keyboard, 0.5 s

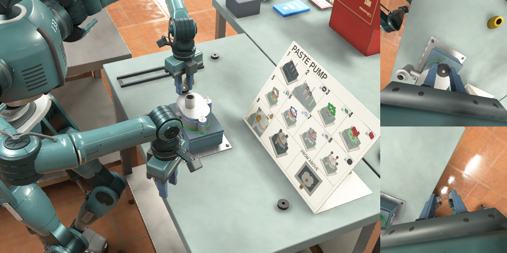R -53 900 767, 0 100 0, -45 0 -89, 37. L -17 912 1174, 0 100 0, 78 0 63, 30. Base. Camera 1044, 0 68 74, 100 0 0

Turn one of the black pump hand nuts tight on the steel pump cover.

L> z12
